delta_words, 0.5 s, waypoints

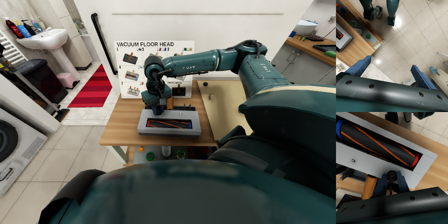R -44 387 348, 1 100 1, -84 1 -54, 26. L -357 134 83, 0 100 0, -82 0 -57, 110. Base. Head -34 49. Camera 1297, 0 75 66, 100 0 0

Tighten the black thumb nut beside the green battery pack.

R down 1 cw 65 tipleft 1 close 8 L right 0 B500500500 E500500
